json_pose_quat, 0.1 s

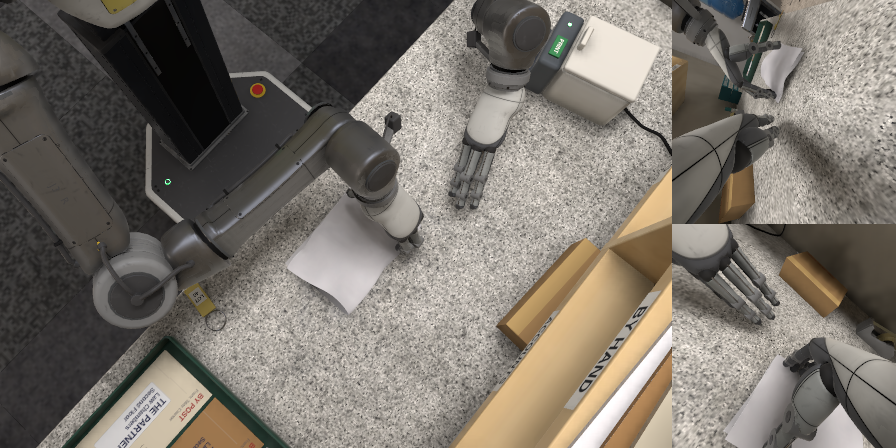R 525 -7 36, -30 -3 -95, 95 6 -31, 104, tips 9 -10 133, 25 112 135, 7 112 135, -11 113 131. L 607 202 32, 48 9 -87, -8 99 6, 38, tips 31 -105 101, 28 -152 108, 5 -165 110, -19 -157 105. Camera 623 -233 953, -15 17 -97, 75 66 -1
{"right": {"position": [0.525, -0.007, 0.036], "rotation": [0.103, -0.674, -0.722, 0.115], "gripper": 0.104, "thumb": [0.009, -0.010, 0.133], "index": [0.025, 0.112, 0.135], "middle": [0.007, 0.112, 0.135], "ring": [-0.011, 0.113, 0.131]}, "left": {"position": [0.607, 0.202, 0.032], "rotation": [0.251, -0.031, 0.967, 0.039], "gripper": 0.038, "thumb": [0.031, -0.105, 0.101], "index": [0.028, -0.152, 0.108], "middle": [0.005, -0.165, 0.110], "ring": [-0.019, -0.157, 0.105]}}

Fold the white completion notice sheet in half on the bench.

{"right": {"position": [0.525, -0.007, 0.035], "ring": [-0.011, 0.112, 0.131]}, "left": {"position": [0.607, 0.202, 0.031], "thumb": [0.030, -0.105, 0.101], "index": [0.029, -0.155, 0.105], "middle": [0.005, -0.166, 0.110]}}
